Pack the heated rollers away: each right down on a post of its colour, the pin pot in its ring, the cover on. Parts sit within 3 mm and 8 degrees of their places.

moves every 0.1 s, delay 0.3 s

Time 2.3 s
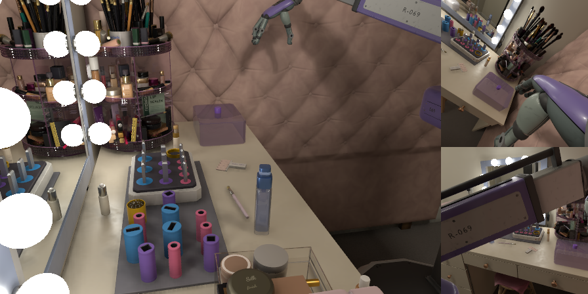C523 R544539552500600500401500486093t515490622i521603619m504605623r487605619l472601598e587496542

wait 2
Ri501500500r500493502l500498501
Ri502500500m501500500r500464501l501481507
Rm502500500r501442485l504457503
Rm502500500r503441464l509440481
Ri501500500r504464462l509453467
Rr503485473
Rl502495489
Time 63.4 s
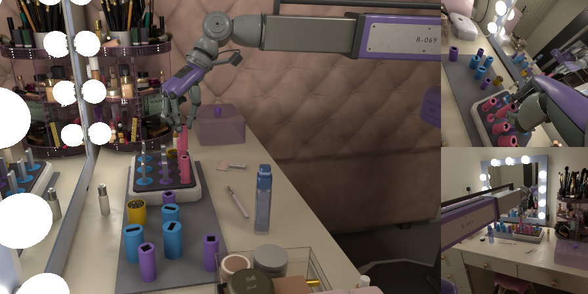C523 R479573441500600500421500439012t516532622i524561623m506559623r492529564l483531556e523523461

R501499500
hold
hold
R501499500
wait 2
R500504501498500500500
R499509501
R500512502498500500500
R501513501
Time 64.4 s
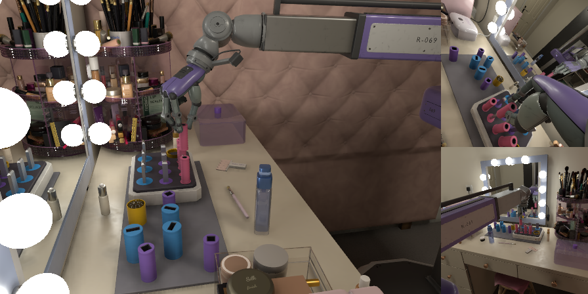C523 R479573441500600500421500439012t516532622i524561623m506559623r492529564l483531556e524523461

R501519501
R500525501
R500526501
R501521501
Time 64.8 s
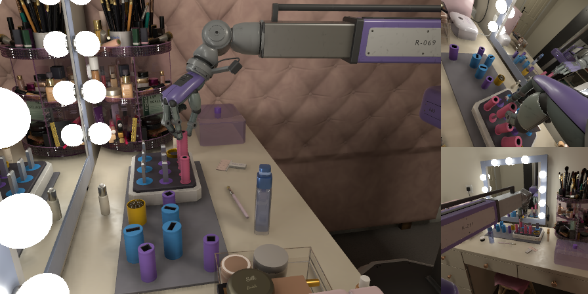C523 R478578441500600498421499439012t516532622i524561623m506559623r492529564l483531556e523527462

R501514500
R501507500t500512496i499493498m500494497
hold
R501500501
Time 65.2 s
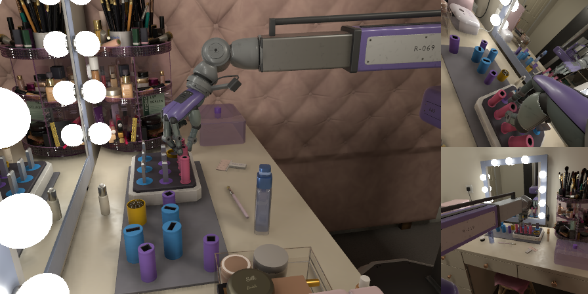C523 R478587441500600498421499439012t516533622i524561623m506559623r492529564l483531556e523535462

hold
hold
Rt501507498i499497499m500497499r500500499
R501500501t500499500i499500500m500499500r500500501
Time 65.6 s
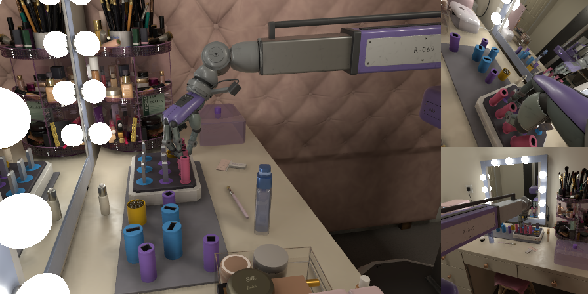C523 R478589441500600498421499439013t515532622i524561623m507560623r492529564l483531556e523537462

Ri500501500m500501500r499500500
Rr500500499
Rt500499500i500501500m500501500r500500499
Rm500501500
R501498501t500495500i500505500m500505500r500500501l500500501
R501495500t500493500i500513500m500511499r500500503l500500502
R501487498t500492500i500512500m500511500r499502509l499500507
R503480493500501500500t500495500i500505499m500506500l499501510
R507477480500503500500t500498500r499502508l500501509
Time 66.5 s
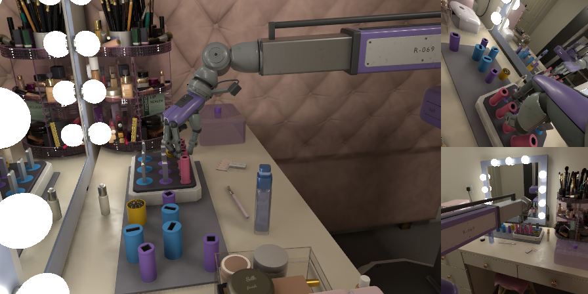C523 R478589441500600498421499439020t515529622i524564623m507563623r492529565l483531556e523537462

R511479466500506500500r500501505l500501507
R514490452500508500500l500501502
R515500446500510500500l500501502
R516509442500510500500l500501502
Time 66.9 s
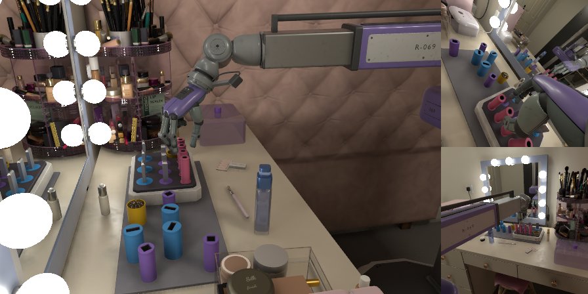C523 R479583438500600498420499440037t515522622i524574623m507573623r491531574l482532566e524532459

R516512442501510500500
R517514443501510500500l500500501
R517514443500510500500l500500501
R517514443500510500500
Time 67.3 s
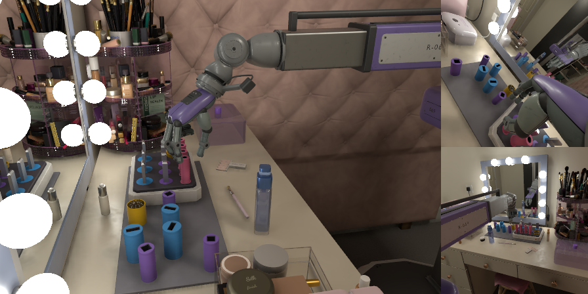C523 R484582418500600498413499450037t515522622i524574623m507573623r492531578l482532569e531531440

R516513443500510501500
R515513446500510500500
R514512451500509500500
R511509462500507500500
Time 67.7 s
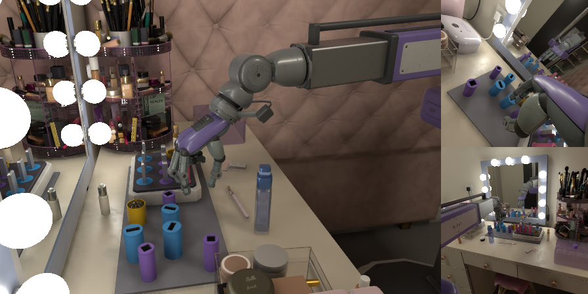C523 R490588396500600500407500462037t515522622i524574623m507573623r492531578l482532570e538536418

R508505474500505500500
R505502487
hold
hold
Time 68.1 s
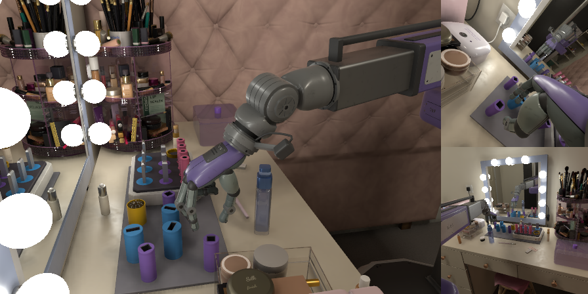C523 R495593376500600500404500474037t515522622i524574623m507573623r492531578l482532570e544540399

hold
hold
hold
hold
R500499501
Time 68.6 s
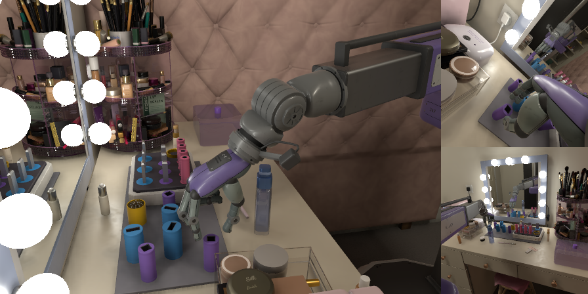C523 R497594373500600500403500476037t515522622i524574623m507573623r492531578l482532570e545541395

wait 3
R500507502t500503500i499498500m500497500
R500514502t500505500i499496500m500495500
R500515501
R501509501t500504500i500497500m500495500
R501504501t500504500i500497500m500495500
Rt500504500i500497500m500495500
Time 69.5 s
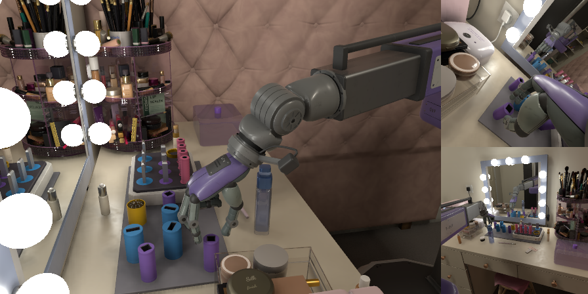C523 R496597373500600500403500476032t515524622i523572623m507570623r492531578l482532570e544543396

Rt500504500i500497500m500495500
Rt500499500i500497500m499500500
Ri500497501m500501500
hold
